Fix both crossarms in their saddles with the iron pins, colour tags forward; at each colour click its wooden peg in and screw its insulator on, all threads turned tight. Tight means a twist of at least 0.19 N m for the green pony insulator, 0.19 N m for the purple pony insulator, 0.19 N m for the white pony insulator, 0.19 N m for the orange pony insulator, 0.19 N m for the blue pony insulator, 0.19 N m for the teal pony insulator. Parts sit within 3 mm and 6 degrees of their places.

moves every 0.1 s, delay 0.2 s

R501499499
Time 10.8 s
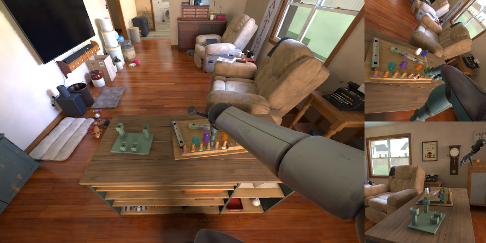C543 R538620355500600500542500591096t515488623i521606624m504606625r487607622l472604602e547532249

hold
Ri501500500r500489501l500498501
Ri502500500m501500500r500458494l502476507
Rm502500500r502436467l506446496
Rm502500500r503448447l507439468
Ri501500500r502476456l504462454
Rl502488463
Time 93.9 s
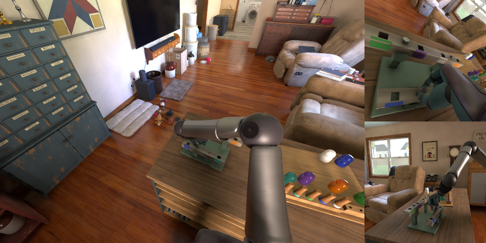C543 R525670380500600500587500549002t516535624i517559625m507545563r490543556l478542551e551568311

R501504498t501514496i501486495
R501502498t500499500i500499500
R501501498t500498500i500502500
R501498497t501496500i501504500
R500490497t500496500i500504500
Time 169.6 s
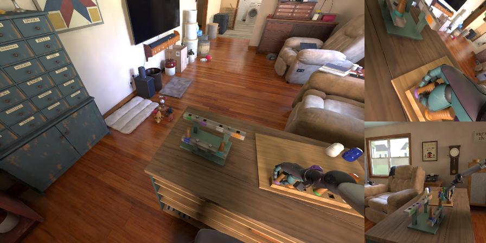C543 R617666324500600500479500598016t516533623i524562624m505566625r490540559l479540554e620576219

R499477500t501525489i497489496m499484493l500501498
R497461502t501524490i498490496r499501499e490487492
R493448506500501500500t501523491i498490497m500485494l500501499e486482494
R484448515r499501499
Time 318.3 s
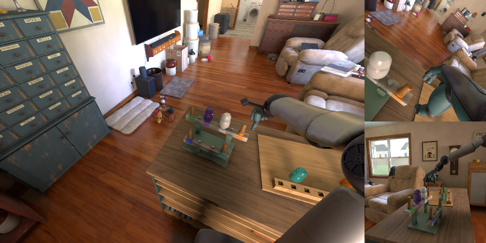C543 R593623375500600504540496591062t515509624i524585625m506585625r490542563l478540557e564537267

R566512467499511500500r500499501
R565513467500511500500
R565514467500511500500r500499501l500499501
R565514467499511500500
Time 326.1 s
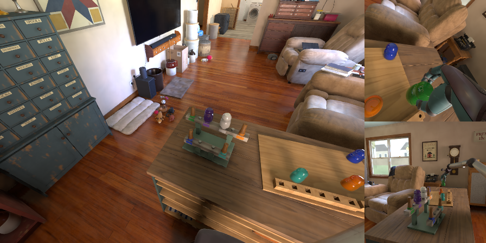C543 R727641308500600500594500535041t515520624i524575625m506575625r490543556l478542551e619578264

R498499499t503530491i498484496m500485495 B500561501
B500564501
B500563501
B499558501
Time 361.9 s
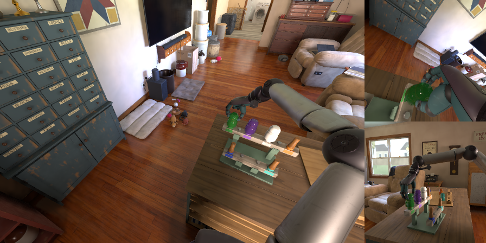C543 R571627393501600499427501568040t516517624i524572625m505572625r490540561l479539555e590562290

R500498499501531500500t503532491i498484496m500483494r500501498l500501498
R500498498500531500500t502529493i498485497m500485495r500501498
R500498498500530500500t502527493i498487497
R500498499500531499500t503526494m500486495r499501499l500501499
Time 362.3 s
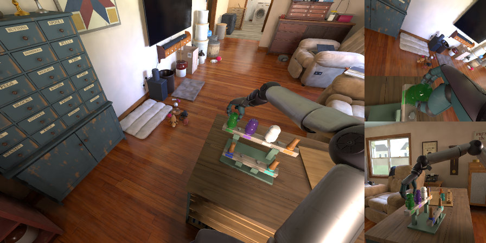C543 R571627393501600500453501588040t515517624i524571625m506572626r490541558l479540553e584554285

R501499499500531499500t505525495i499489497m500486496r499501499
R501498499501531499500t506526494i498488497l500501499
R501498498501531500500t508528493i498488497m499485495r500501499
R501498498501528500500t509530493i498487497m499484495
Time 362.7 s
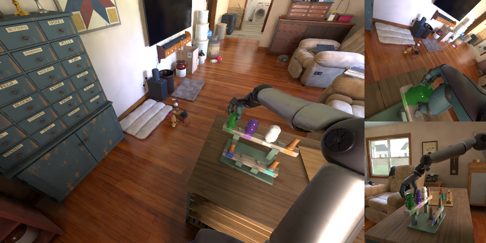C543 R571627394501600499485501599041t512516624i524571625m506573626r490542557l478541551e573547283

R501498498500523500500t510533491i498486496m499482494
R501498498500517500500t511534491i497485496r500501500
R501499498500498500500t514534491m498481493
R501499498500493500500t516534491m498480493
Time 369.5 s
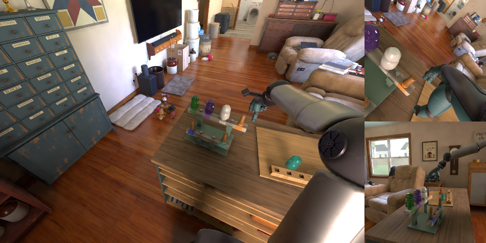C543 R594619385500600500531500595065t515507624i524587626m507587625r490540566l478540559e565541276

R564517474500514500500
R564517474500514500500
R564516474500514500500
R565517474500515500500
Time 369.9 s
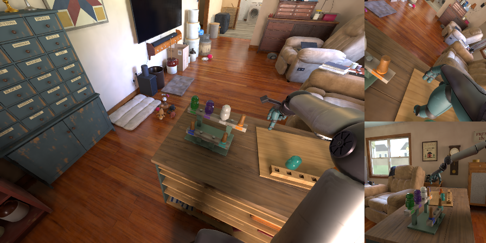C543 R615625376500600500546500589065t515507624i524587626m507587625r490540566l478540559e569542275

R564516474500515500500
R564517474500515500500
R564516474500514499500
R564517474500514499500
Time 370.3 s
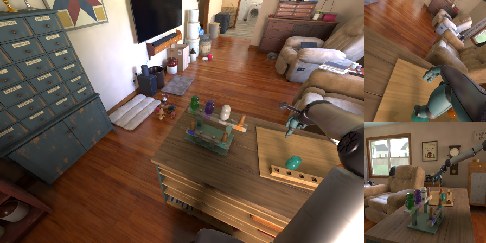C543 R636631368500600500560500580065t515507624i524587626m507587625r490540566l478540559e575545277

R564516474500514499500
R564517474500514500500
R564517474501514500500
R564517474501514500500
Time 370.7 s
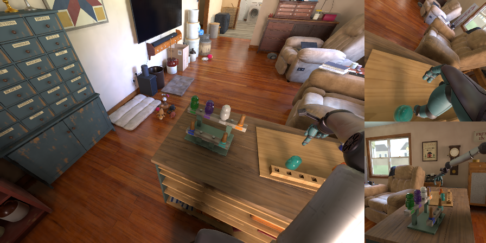C543 R657636360500600500572500569065t515507624i524587626m507587625r490540566l478540559e583550279

R564517474500515500500
R563518474500515499500
R563518474500515499500
R562519475500514499500
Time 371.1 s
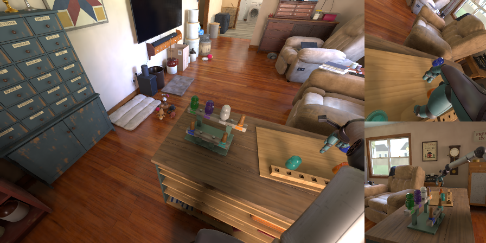C543 R678642351499600500582500557065t515507624i524587626m507587625r490540566l478540559e593557281

R561520475500513500500
R552520479500511500500
R541519483500509499500
R524513489500506499500
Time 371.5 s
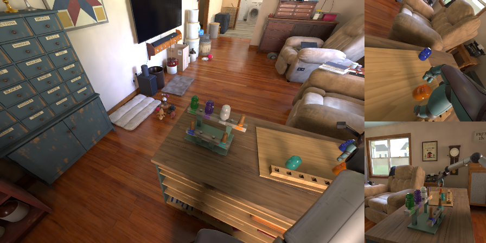C543 R699649343500600500591500542065t515507624i524587626m507587625r490540566l478540559e604569284

hold
R503501498
R500499499
hold
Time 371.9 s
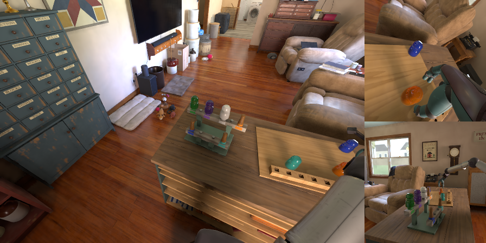C543 R709654338500600500594500535065t515507624i524587626m507587625r490540566l478540559e610578284

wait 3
R498498500
R497498500
hold
R498499500
hold
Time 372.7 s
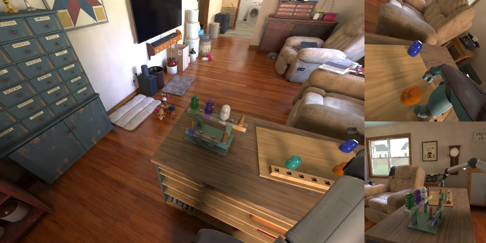C543 R710654338500600500594500534065t515507624i524587626m507587625r490540566l478540559e610578285

hold
R499509500
R499518500t500503500i500497500m500497500
R499526500t500507500i500498500r500500499
R499527500t500502500i500498500r500501500
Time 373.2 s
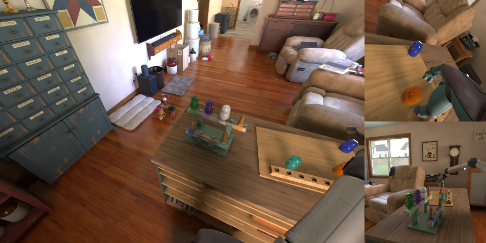C543 R709654339500600500594500534065t515507624i524587626m507587625r490540566l478540559e610578285

R499523500t500508500i500497500m500496500r500500499l501500500
R499518499t500498500i500499500m499500500r500500501
R499510500
R499505499
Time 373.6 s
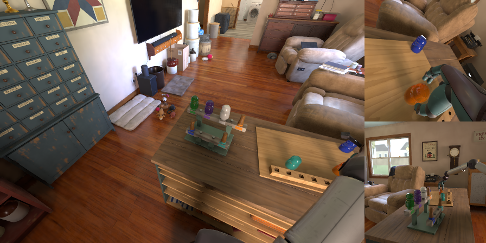C543 R709663339500600500594500534057t515512624i524584626m507583625r490540566l478540559e611582286

hold
Rt500506500i500495500m501494500
Rt500512500i500489500m501488500
Rt500512500i500489500m500488500
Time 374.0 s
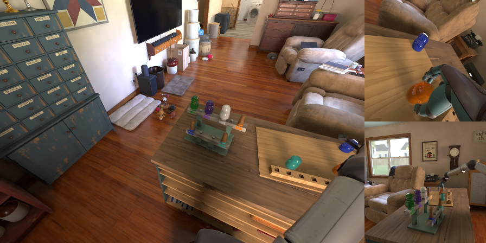C543 R709666339500600500594500534059t515510624i524583626m506584625r490540566l479540559e611583286

Rt500504500i500498500m500498500r500500499
Rt501520496i499493498m499492497r500500498l500500498
Rt503536489i498485496m499485494r500500497
Rt504543483i498479494m499480492r500500497l500500497
Rt504541484m500480493r500500497
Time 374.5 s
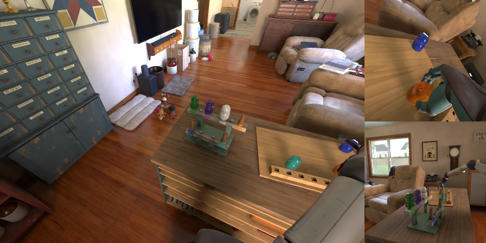C543 R709666339500600500594500534042t515519624i524575625m506576625r490540565l479540558e611583286

Rt505543483i498476494m500477492r500500497l501500498
Rt504541484i498477494r500500497l501501498
Rt504538486i497479495m499479493r500500497l501501498
Rt503534489i497482496m499482495r500500497l500500498
Rt503530491i498484497m500484496l500500498
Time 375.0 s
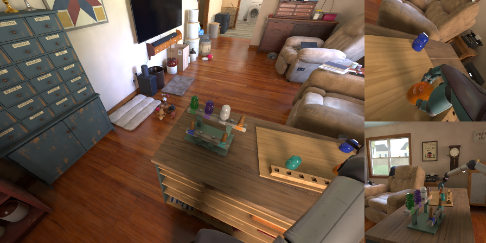C543 R709666339500600500594500534040t515520624i525574625m506575625r490540561l479540555e611583286

R496491501501499500500t503526493i499486497m500485496r500501498l500500498
R491479503501496500500t502524494i499487497m500486496
R480468508500491500500t502523494m500487496r500501499l500501499
R467462514500484500500t502522494i498488497r499501499l500501499
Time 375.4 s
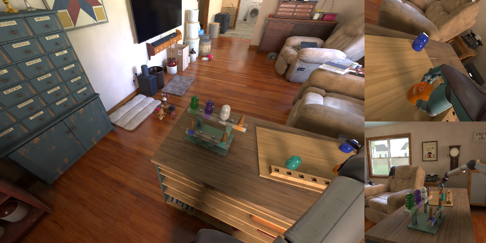C543 R709666339500600500594500535040t515520624i524575626m506576625r490540558l479540553e611583286

R456464519500479500500t502524494i498488498
R451467522500477500500t503528492i498486497m499485495r499501499
R449470522500476500500t503533490i498484497m499483495r500501499
R448472523500475500500i498483496
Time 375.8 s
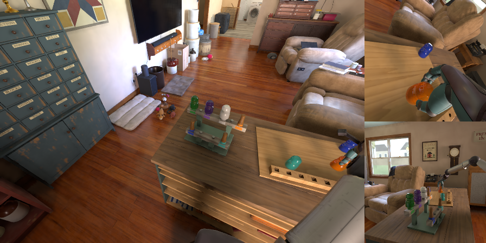C543 R701655343500600500588500548041t515519624i524574625m507575625r490541557l478541551e607573283

R448474523500475500500t503534490r500502499
R448475523500475500500t503533490i498484496
R449475523500475500500
R449475522500475501500t503531491i498485497m500484495
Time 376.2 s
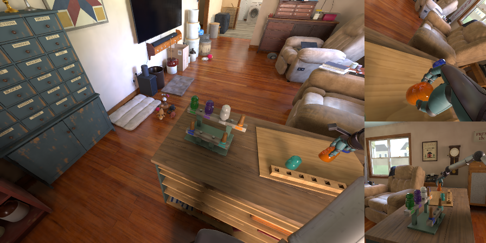C543 R684646351500600500571500570040t515519624i524574625m506575625r490542556l478541551e603563277

R449475523501475501500
R449476522501476501500t502530492i499486497m500485496
R449477522500476500500t502529492
R448476523500476500500
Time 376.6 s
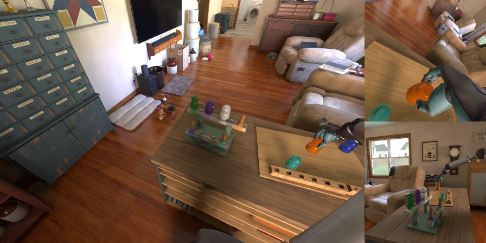C543 R668639359500600500549500587040t515519624i523574625m506575625r490543556l478541551e600558272

R448476523500475500500t502528492m500486495
R449476523500475501500i498487497
R449476523500475501500
R449476523500475500500
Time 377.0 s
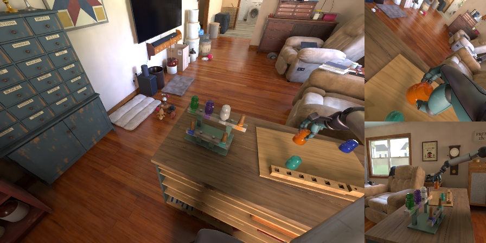C543 R651632367500600500523500597041t515519624i524574625m506575626r490543556l478541551e598555270

R449476522500475500500
R449476522501476500500e500505509
R449476522501476501500
R449477522500476501500
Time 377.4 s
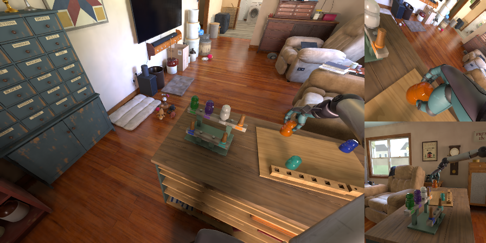C543 R635624375500600500494500600041t514519624i524574625m506575625r490543556l478541551e597555272

R450477522500475500500
R449478522500475500500
R449478522500476500500
R449480522500476501500
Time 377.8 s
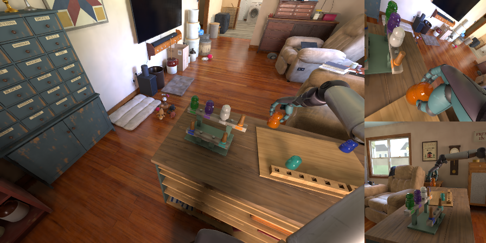C543 R618617382500600500467500594041t514519624i524574625m506575625r490543556l478541551e597557276

R449482522500476500500
R449485522500475500500
R454492520500477500500
R462501516500481500500t503529492i498486497
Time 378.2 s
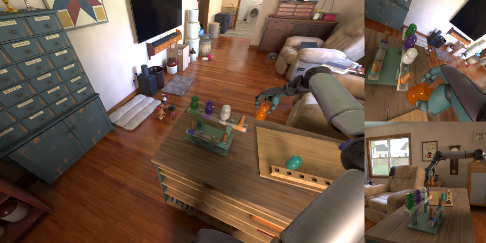C543 R602610390500600500442500581041t514519624i524574625m506575625r490543556l478541551e594562286

R473506511500487501500
R485505505
hold
hold
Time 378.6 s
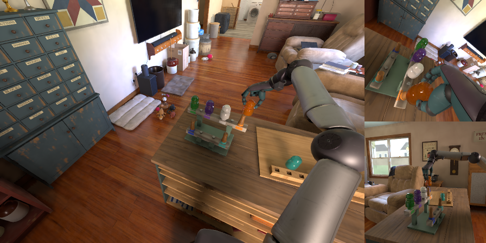C543 R588610397500600499425501566041t515519624i524574625m506575625r490543556l478541551e590568296

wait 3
R501499498
hold
hold
R501498498
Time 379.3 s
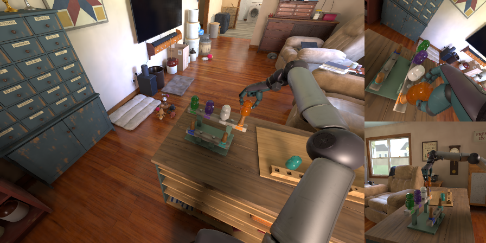C543 R587611397499600500423500564041t515519624i524574625m506575625r490543556l478541551e590569297

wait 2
R499504498499500499500
R498509498498500498500
R497514498
R498515498
R499515498
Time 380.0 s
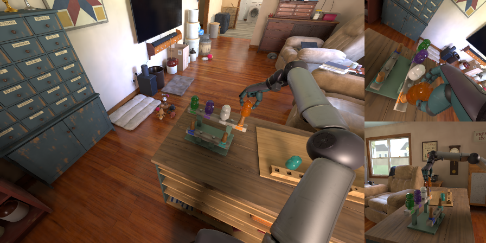C543 R587612397500600499423501564041t515519624i524574625m506575625r490543556l478541551e590569297

R500515498
R500514498
R500513498
R500511498
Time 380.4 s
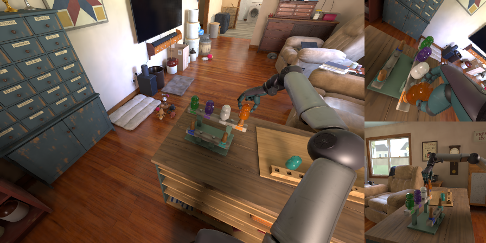C543 R586617397501600498423503564041t515519624i524574625m506575625r490543556l478541551e591569297

R500509499
R500506499
hold
hold
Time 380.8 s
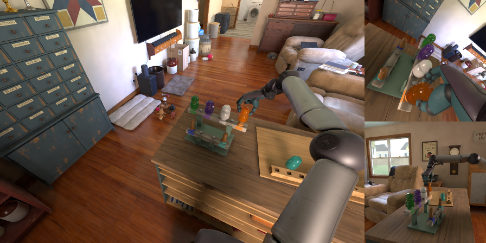C543 R586622397501600498423502564041t515519624i524574625m506575625r490543556l478541551e592570296

hold
R500499498500515499500
R500499499500531499500
R500499498500550498500
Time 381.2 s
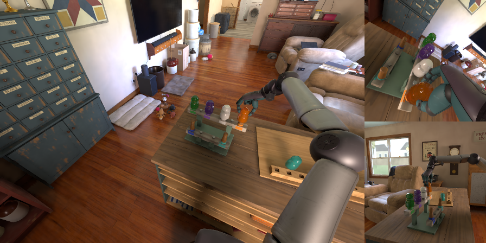C543 R586623397501600498423502564040t515519624i524574625m506575625r490543556l478541551e592570296

R500500498501561498500t504528492i498487497m500486496
R500500498501566498500
R501500498501566498500
R501500498501565498500
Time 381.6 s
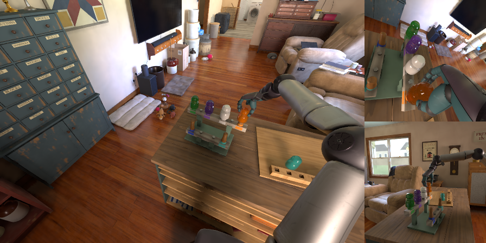C543 R586623397502600497459504591040t514519624i523574625m506575625r490543556l478541551e586558289

R501500498501565498500
R501500498501566498500
R501500498501569497500t503529492i499486497m500485496
R501500498500572497500
